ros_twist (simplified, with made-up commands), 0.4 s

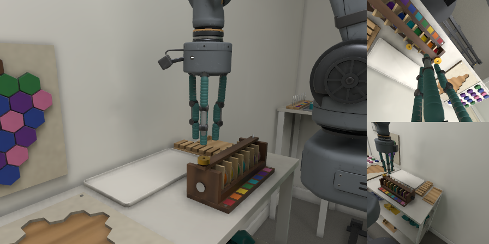R 364 144 146, 1 0 -100, -100 4 -1, 36. Base. Camera 53 609 308, 61 -76 -23, -78 -63 0

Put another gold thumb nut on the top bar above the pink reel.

twist: {linear: {x: 0.098, y: -0.147, z: -0.089}, angular: {x: 0.01, y: 0.01, z: 0.08}}
gripper: {position: 0.036}
cmd_vel: {linear: {x: 0.000, y: 0.000}, angular: {z: 0.000}}
